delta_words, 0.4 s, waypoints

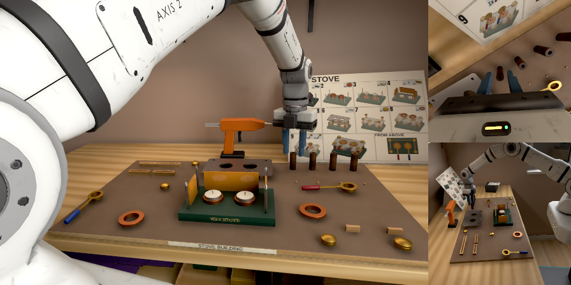R 217 260 705, 0 100 0, 81 0 -59, 34. Base. Camera 329, -2 30 95, 100 6 0

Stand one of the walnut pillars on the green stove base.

R down 10 tipaway 0 close 33 B500500500
